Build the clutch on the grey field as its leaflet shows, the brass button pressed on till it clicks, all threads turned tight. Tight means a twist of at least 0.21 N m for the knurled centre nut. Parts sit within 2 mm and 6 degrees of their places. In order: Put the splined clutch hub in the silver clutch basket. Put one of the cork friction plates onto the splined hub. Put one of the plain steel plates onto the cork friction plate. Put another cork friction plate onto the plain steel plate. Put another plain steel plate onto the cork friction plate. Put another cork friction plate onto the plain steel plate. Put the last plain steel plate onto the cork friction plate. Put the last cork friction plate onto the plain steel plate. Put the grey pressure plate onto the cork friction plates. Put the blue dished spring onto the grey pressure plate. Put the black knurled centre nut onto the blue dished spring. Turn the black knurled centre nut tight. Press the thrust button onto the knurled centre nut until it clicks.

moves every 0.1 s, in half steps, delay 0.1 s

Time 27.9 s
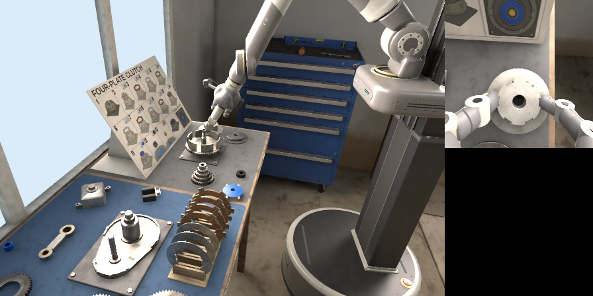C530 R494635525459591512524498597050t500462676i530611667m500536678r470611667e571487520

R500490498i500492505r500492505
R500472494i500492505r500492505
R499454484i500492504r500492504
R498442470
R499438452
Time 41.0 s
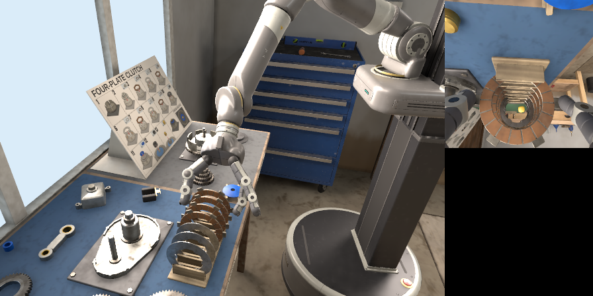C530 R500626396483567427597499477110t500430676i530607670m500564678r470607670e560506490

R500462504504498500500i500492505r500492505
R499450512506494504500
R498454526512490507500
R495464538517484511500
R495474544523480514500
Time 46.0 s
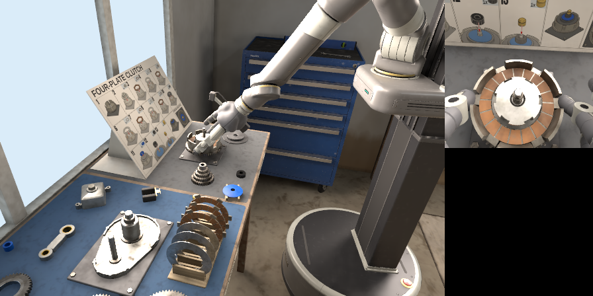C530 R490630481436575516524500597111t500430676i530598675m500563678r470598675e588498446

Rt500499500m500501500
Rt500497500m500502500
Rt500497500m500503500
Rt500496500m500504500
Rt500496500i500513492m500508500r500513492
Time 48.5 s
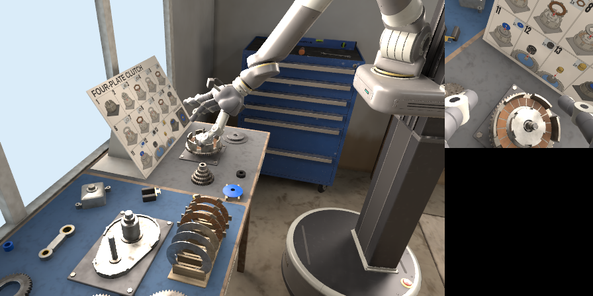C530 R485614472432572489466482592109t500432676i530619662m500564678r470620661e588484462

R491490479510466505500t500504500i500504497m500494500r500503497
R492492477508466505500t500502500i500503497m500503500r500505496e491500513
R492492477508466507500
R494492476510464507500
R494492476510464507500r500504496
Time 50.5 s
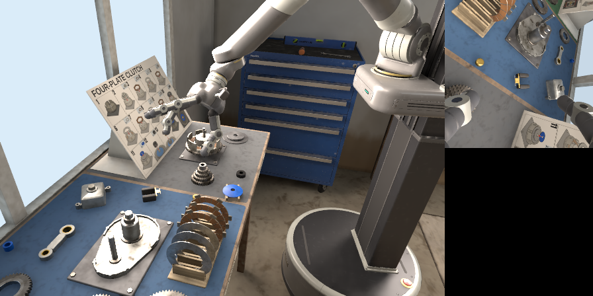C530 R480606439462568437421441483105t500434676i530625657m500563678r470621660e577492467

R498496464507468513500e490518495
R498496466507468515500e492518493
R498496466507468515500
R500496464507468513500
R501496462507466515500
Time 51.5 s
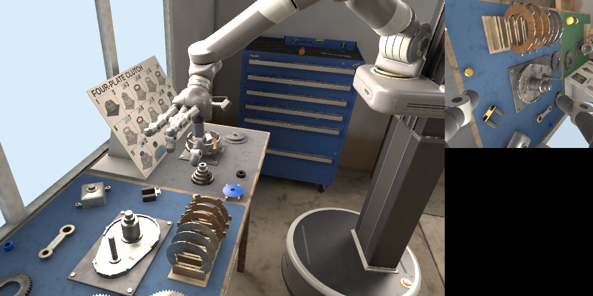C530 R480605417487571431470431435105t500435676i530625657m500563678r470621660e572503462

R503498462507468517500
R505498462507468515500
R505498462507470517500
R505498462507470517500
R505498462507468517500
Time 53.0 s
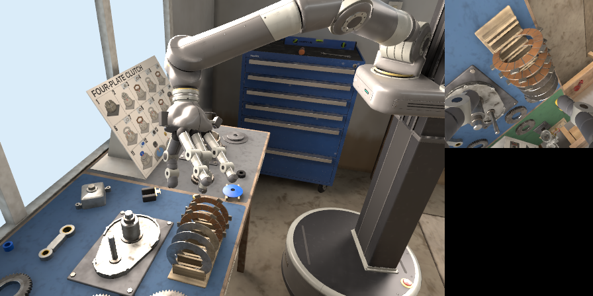C530 R486605387505585448566458437105t500434676i530625657m500563678r470621660e574519449

R512502465511472519500
R512502467511472519500
R512500467511472521500
R514502467511472521500
R516502467513472519500
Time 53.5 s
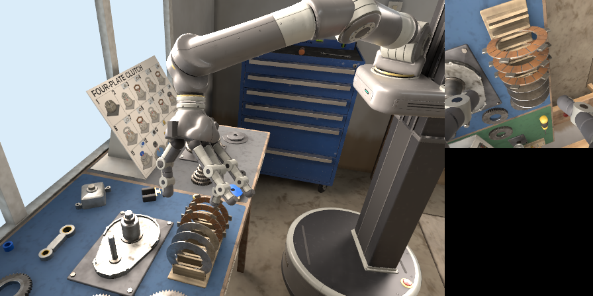C530 R489606378502591458585476453105t500434676i530625657m500563678r470621660e577523444

R516502469513472519500
R514502473513476519500
R514500477511478517500
R511500483509484511500
R507502490506492506500
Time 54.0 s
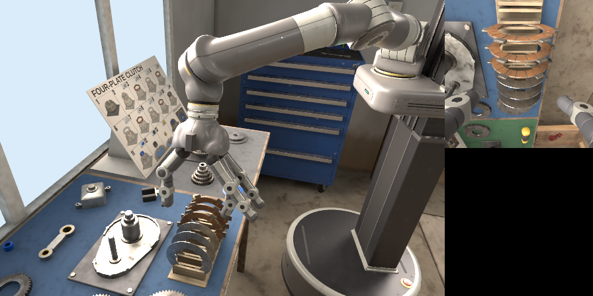C530 R493606371496595468596496474105t500435676i530625657m500563678r470621660e582525438

R502502496502496504500
hold
R500498500
hold
R500504500
R500530500500500498500
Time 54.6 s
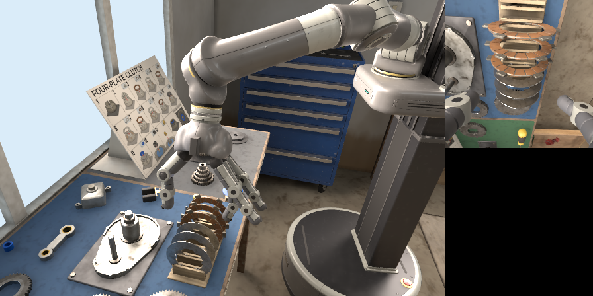C530 R493607370494595469597498477105t500435676i530625657m500563678r470621660e584525436

R498556498498500494500
R496568498
R498564498498500498500
R502552496
R500542500
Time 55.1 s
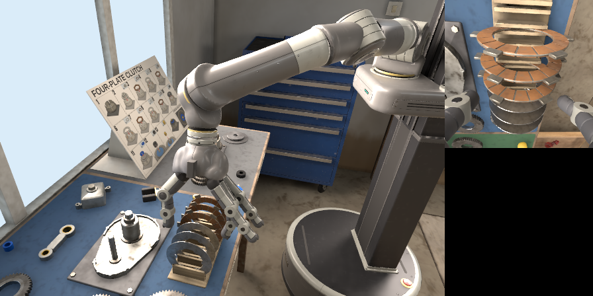C530 R493622369497595469597495477105t500435676i530625657m500563678r470621660e579537438

R498526502
R500512500
hold
hold
hold
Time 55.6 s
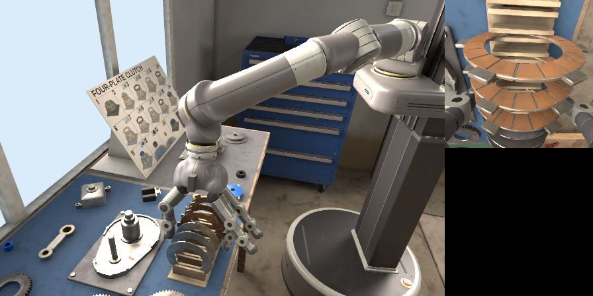C530 R493627369497595469597495477105t500435676i530625657m500563678r470621660e579539438

Rt500508500m500492500r500503497
Rt500502500m500498500
Rt500504500i500495504m500494500r500501499
Rt500504500i500500501m500496500r500504496
Rt500502500r500504496
Rt500498500m500499500
Rt500501500i500499501m500495500r500503497
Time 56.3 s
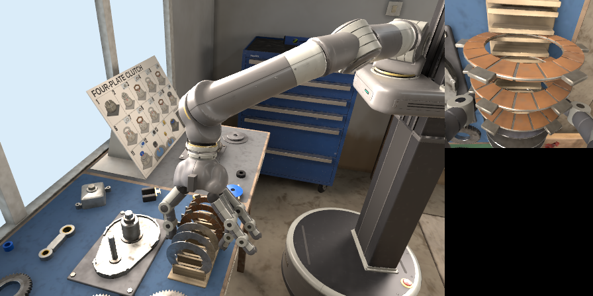C530 R493627369497595469597495477096t500439676i530623658m500558678r470620661e579539438

Rt500503500i500493506m500492500r500499501
Rt500504500m500493500r500496503
Rt500506500i500492506m500492500r500495504
Ri500492506r500495504
Rt500506500i500492506r500494504
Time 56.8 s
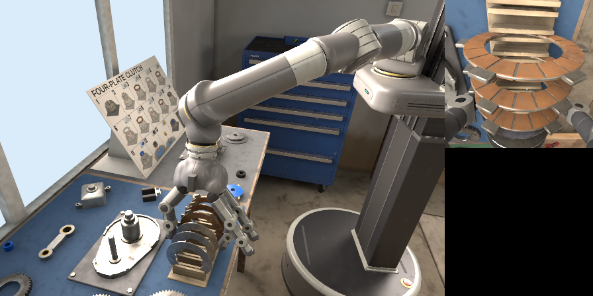C530 R493627369497595469597495477094t500439676i530616664m500556678r470615665e579539438

Ri500492505r500496502
R500486502i500492505r500498501
R498458502i500494504r500495503
R496432504500500504500i500494504r500493504
R491416507501498510500
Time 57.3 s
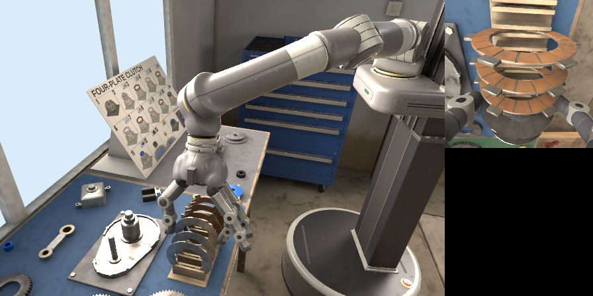C530 R492619369496595468597496477094t500439676i530604672m500556678r470607670e580533437

R489408509503498514500i500498501r500495503
R487404515503498518500r500495502
R482404525505496520500
R482404531508494525500
R481410539510494527500
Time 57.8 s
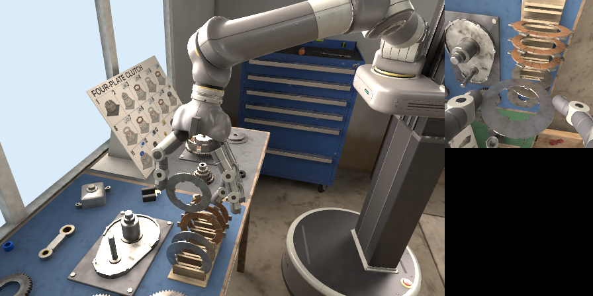C530 R488593375480594471597515481094t500439676i530602673m500556678r470599674e591514434

R485414545512492527500
R484424555516492527500
R486434561520490527500
R488444565522490526500
R489452569522490526500
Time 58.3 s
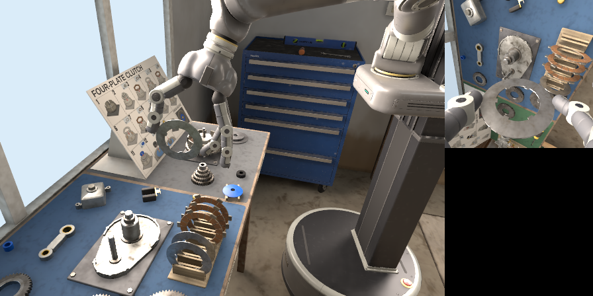C530 R483572390458589482591541494094t500439676i530602673m500556678r470599674e606501432

R491464572522488524500
R493474574525488522500
R495482574527488522500
R497490574529488520500
R499498574529488518500
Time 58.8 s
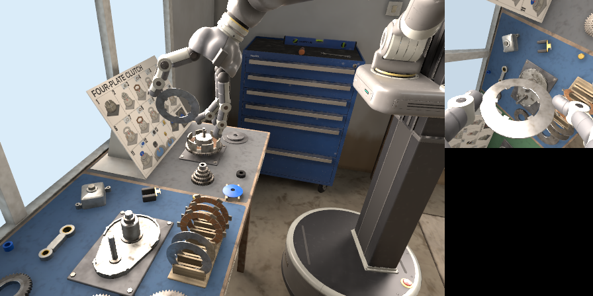C530 R481566409443582494581557514094t500439676i530602673m500556678r470599674e616497430

R499504574529488518500
R499510574529488516500
R501514574529488516500
R503520572529488514500
R505524573529488514500
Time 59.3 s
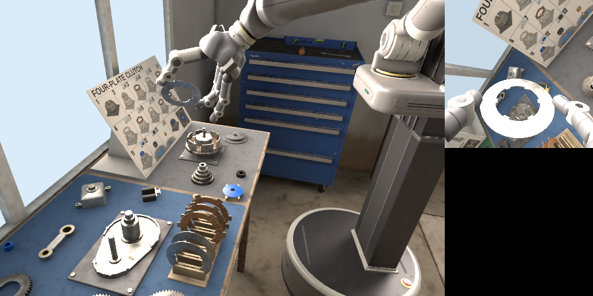C530 R481568432430571509567561543094t500439676i530602673m500556678r470599674e625496427

R505528571531488512500
R507534569531488510500
R507538567531488510500
R507540567531488510500
R510546565531488510500
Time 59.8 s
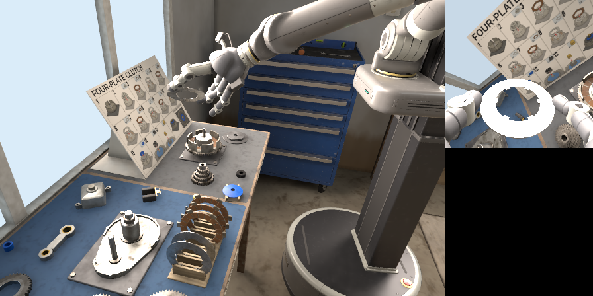C530 R482576449422560518555553565094t500439676i530602673m500556678r470599674e626496427

R512548563530488508500
R512550559530486508500
R512552555532486508500
R515558551532488506500
R517562547532488506500
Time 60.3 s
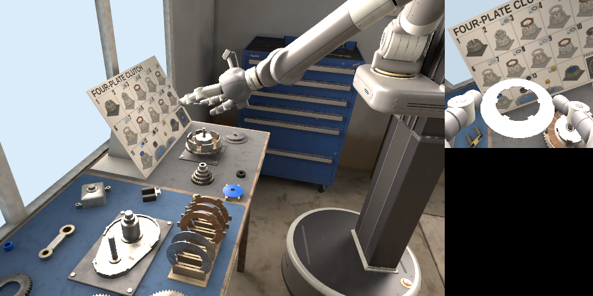C530 R485592467414546523540531586094t500439676i530602673m500556678r470599674e615493432

R517564545532488506500
R519566545532488506500
R517568539530488506500
R518570531526490504500e495604460
R514568523522492503500e498600466
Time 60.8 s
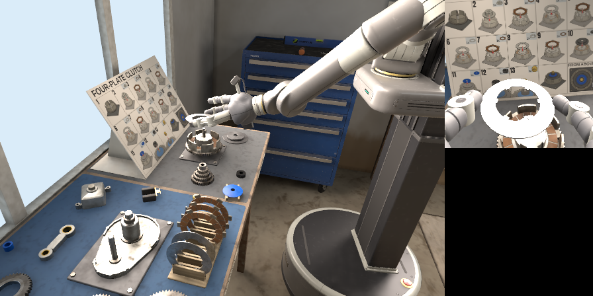C530 R490609478410535525529508595094t500439676i530602673m500556678r470599674e610511424

R509560515516494503500e493582480
R505546508e497558488
R504530504502500500500e498534494
R502516500
hold
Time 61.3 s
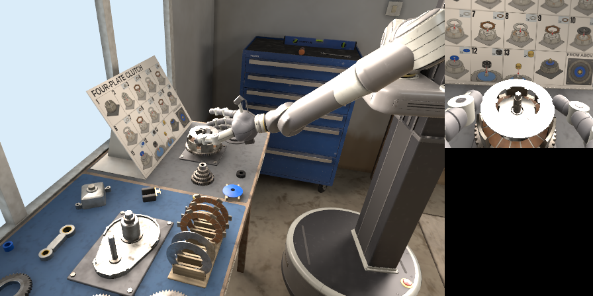C530 R492622480408531525526499597094t500439676i530602673m500556678r470599674e610531419

hold
hold
hold
hold
R500502500500502500500t500505500m500493499r500501500
R500506500500504502500t500504500i500501499m500494499r500503499
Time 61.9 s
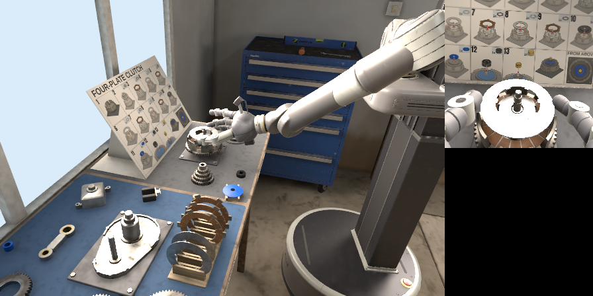C530 R491622480408531525526499597094t500439676i530602673m500556678r470600674e609531419

R500508498502504502500i500502498r500505498
R500506498502504502500t500503500i500504497m500495500r500505497
Ri500505497r500505497
R500502500i500505497r500505497
Ri500505497m500495500r500505497
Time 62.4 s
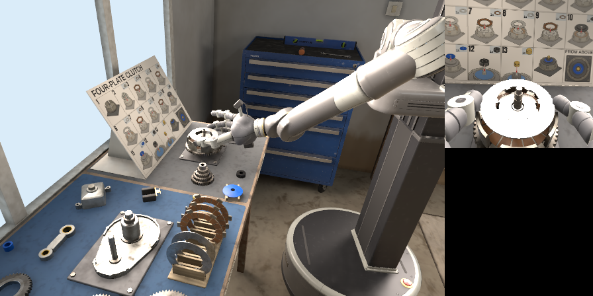C530 R491623480409530528529499596094t500439676i530607670m500556678r470607670e611534418

hold
Ri500503498r500503498
Ri500502499
Rt500502500m500497500
Rt500501500i500499500m500499500r500499500
Rt500499500i500498501m500501500r500499501
Rt500498500m500502500
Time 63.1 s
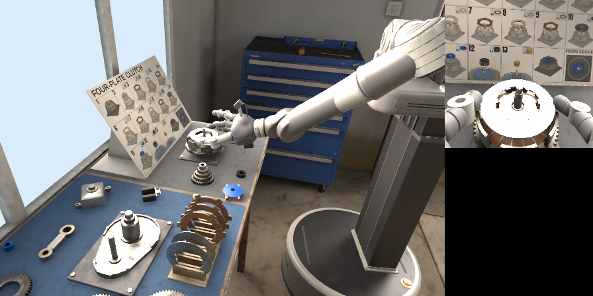C530 R491624480409530528529499596095t500439676i530610668m500557678r470610668e611534418

Rt500496500m500503500
Rt500494500i500505497m500507500r500504497
Rt500496500i500510493r500509493
Ri500511492r500511492
Ri500509493r500510493
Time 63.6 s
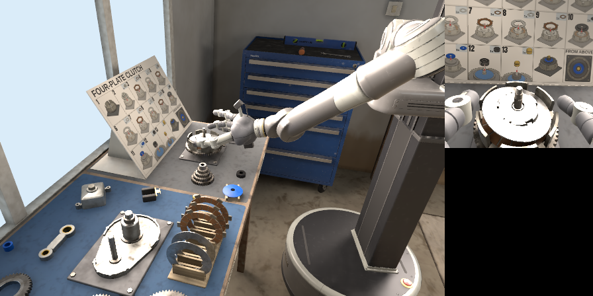C530 R491623480409530528529499596107t500434676i530618662m500564678r470618663e611534418

Ri500506495r500506495
Ri500504497
Rr500503497
Ri500501499
hold
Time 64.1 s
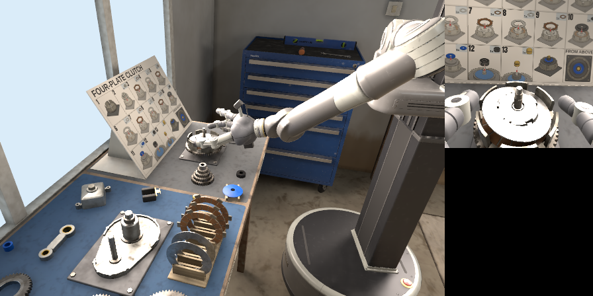C530 R491623480409530528529499596107t500434676i530625657m500564678r470621660e611534418

Rr500505496
Ri500503497
Rr500503498
R500494502
R500470502i500505496
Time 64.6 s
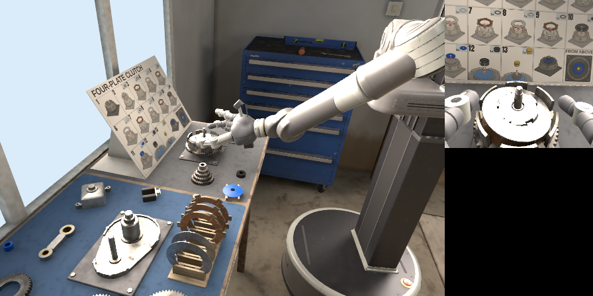C530 R491623480409530528529499596107t500434676i530622660m500564678r470626656e611534418

R502448502
R511448513i500503497
R518464523498498500500
R526484536498496500500
R529504540498494500500i500499500
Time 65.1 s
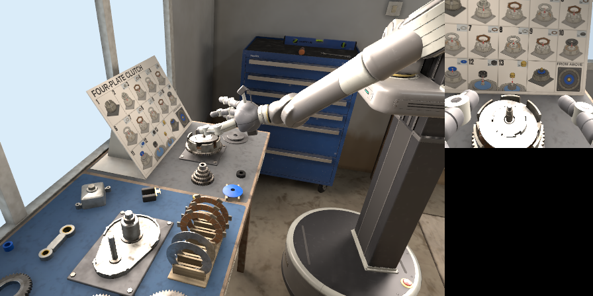C530 R495613485408530526527500596107t500434676i530625656m500564678r470624658e611523420

R520522527
R509536513
R504538502i500501500
R500530500i500500501
R500522500i500500501
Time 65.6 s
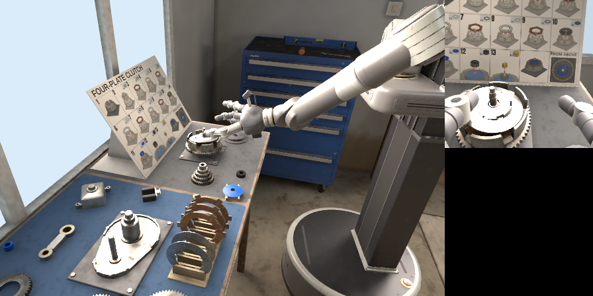C530 R498620489408530524525500597107t500434676i530626656m500564678r470624658e609529420

R500514500
R500508500
R500504500
R500502498i500501499
R502502496
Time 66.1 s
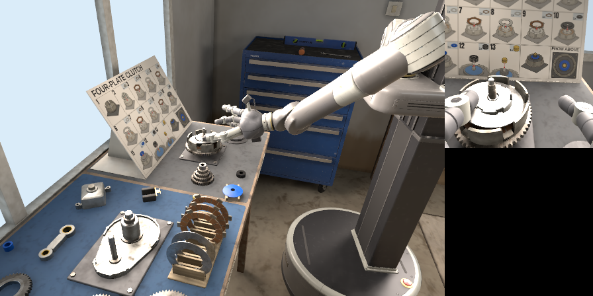C530 R498623488408530524526500597107t500434676i530624658m500564678r470624658e608532419

hold
R502500498
R500500498
R500500496
R502496496
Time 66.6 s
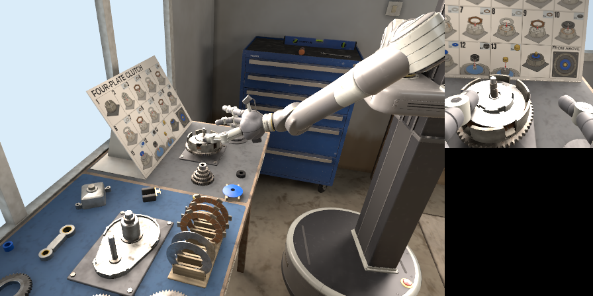C530 R498623488408530524526500597107t500434676i530623658m500564678r470624658e608532419

R502490498
R500488500
R500488500
hold
hold
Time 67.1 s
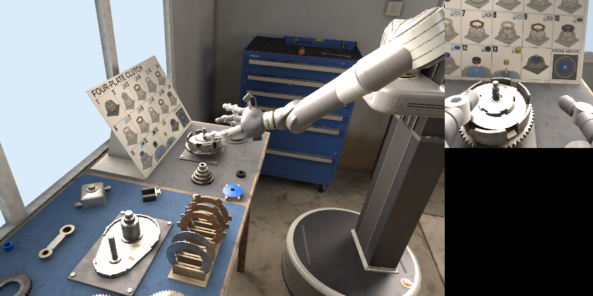C530 R499621487408530524525500597107t500434676i530623658m500564678r470624658e609530419

hold
R494502506
R489504507
R492506505
R498508502
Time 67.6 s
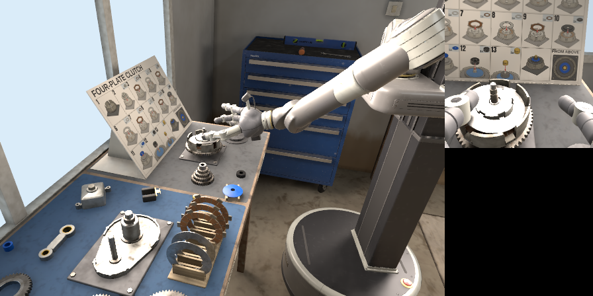C530 R497622488408530524526500597107t500434676i530623658m500564678r470624658e608531420

R500508500
R500506500
R500504500
R502502498
hold
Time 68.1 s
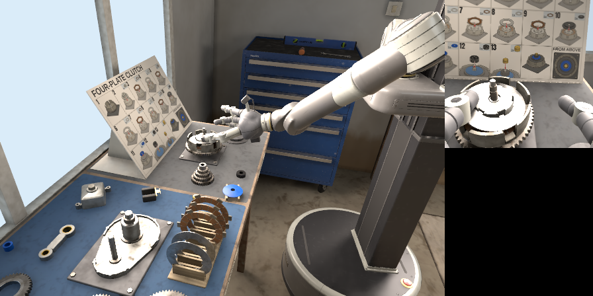C530 R497623488408530524526500597107t500434676i530623658m500564678r470624658e607532419

R502500498
R500500498
R500500496
hold
hold
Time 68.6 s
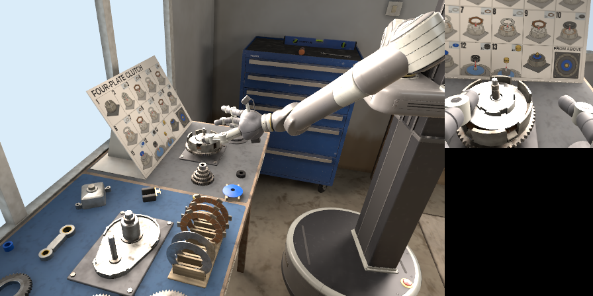C530 R497623487408530524526500597107t500434676i530623658m500564678r470624658e608532419

R500494498
R500488498
R502488498
R502490500
hold
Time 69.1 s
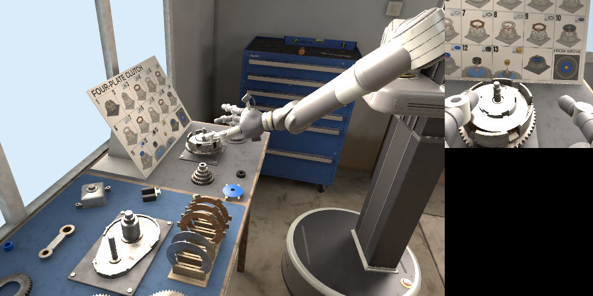C530 R498621487408530524526500597107t500434676i530623658m500564678r470624658e609530419

hold
hold
R484500505
R469498510500502500500
R469502510
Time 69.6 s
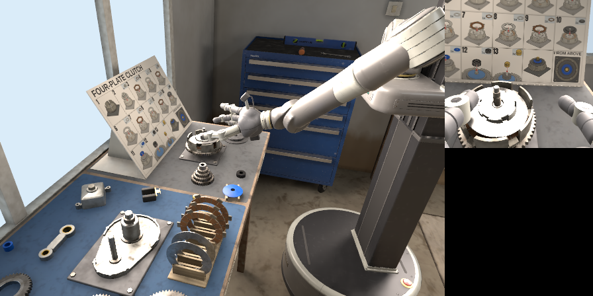C530 R494621488408530525526500597107t500434676i530623658m500564678r470624658e606530420

R480504507
R490506503
R498508502e500516498
R500510500
R500506498
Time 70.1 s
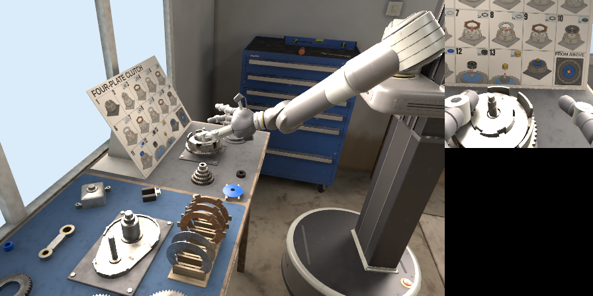C530 R491622489408530525526500596107t500434676i530623658m500564678r470624658e604532421

hold
R500502498
R500502498
R498502498
hold
